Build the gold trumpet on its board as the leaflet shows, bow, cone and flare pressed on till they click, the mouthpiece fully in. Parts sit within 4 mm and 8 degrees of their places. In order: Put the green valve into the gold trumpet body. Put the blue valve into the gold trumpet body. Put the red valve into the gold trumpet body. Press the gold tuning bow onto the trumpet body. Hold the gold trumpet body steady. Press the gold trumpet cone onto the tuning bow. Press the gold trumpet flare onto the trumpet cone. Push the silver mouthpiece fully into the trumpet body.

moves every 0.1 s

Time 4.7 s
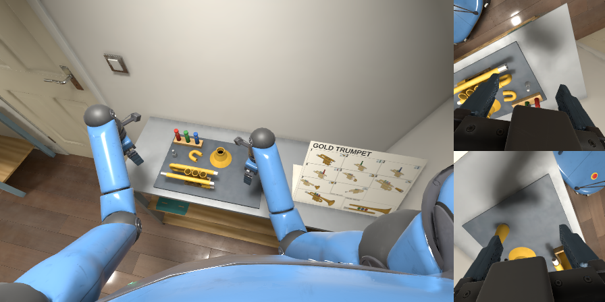C558 R527690344499600502450502413094e548652268 L410672354500600509432493573094e432642277

hold
B501503500
B504512500
B508524500
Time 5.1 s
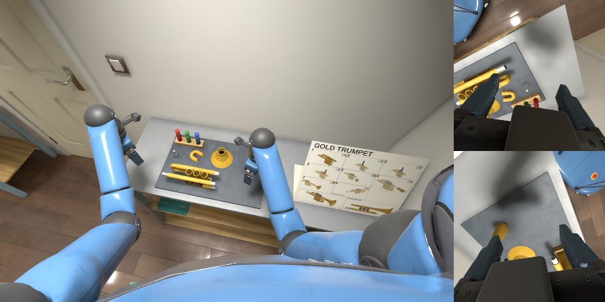C558 R526690344499600502450501413094e547652268 L409672354500600509433493573094e431642277

B512535500
B515544500
B518551501
B519556501
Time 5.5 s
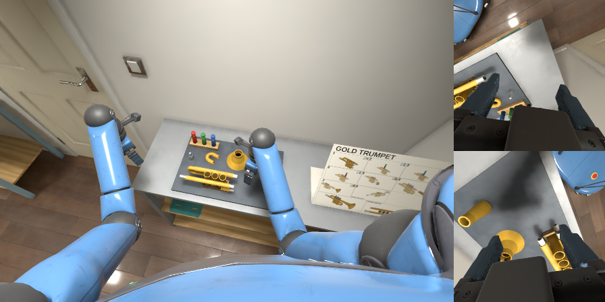C558 R527690344499600502450502413094e552652267 L410672354500600509432493573094e436642276

B520559500
B520560499
B520557500
B518553501
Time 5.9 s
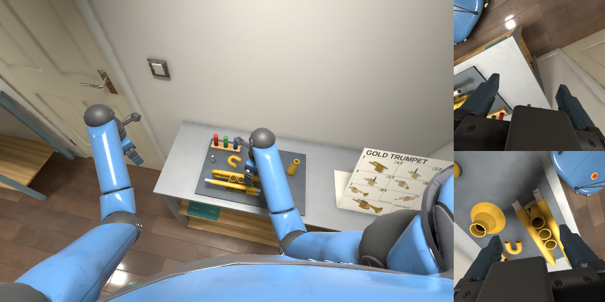C558 R527690344500600502450502413094e552652267 L410672354501600509432493573094e436642276

B516547501
B513539500
B510529500
B506517500
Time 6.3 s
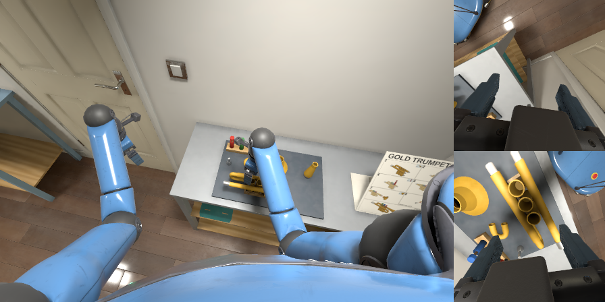C558 R528690343500600502450502413094e551652267 L411673354501600509432494573094e436642276

B502506500
hold
hold
hold
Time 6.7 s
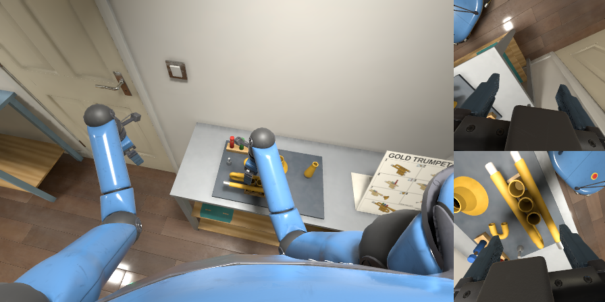C558 R526690344499600502450502413094e547652268 L410672354500600509433493573094e431642277

hold
hold
hold
hold
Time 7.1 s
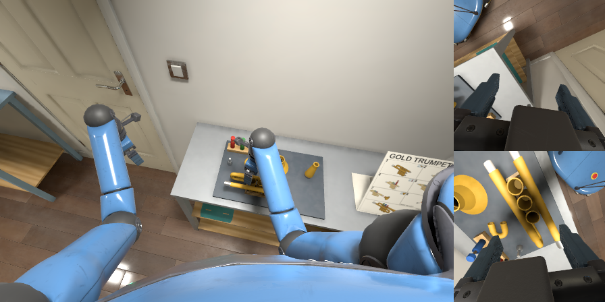C558 R527690343500600502450502413094e549652268 L410673354501600509432494573094e433642277

hold
hold
R503496500502497500500 L505496502503504502500
R506492501505494500500 L510492504506509503500
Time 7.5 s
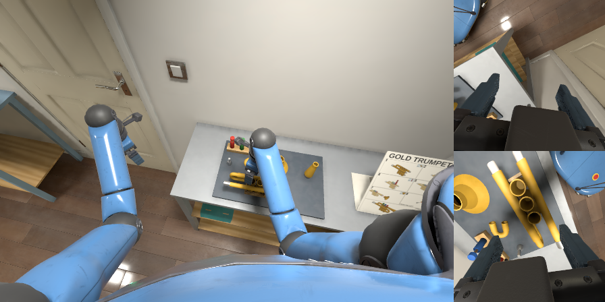C558 R528689344499600505453504412094e548652267 L411671354499599512436490576094e433642276

R514487502508490501500 L520488508510517505500
R523484503511486500500 L531486513513525507500
R534484503513483498500 L541489515513530509500
R542485503513481496486 L547493516511533510460
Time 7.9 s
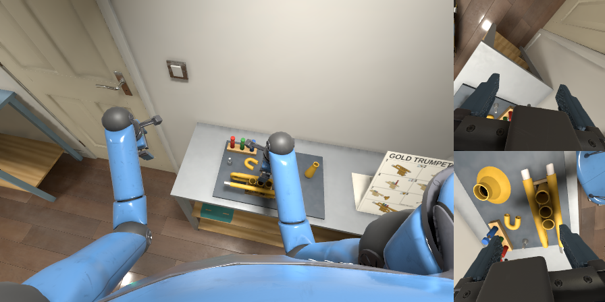C558 R540683345497598521474520405094e551653260 L426666360496595531472469591094e439645272

R546488504512480493500 L549496517510533510460
R547490505510480490500 L548498517509532510460
R548492504509481488500 L547499517508532510500
R548493503508482486500 L547499517508532511460
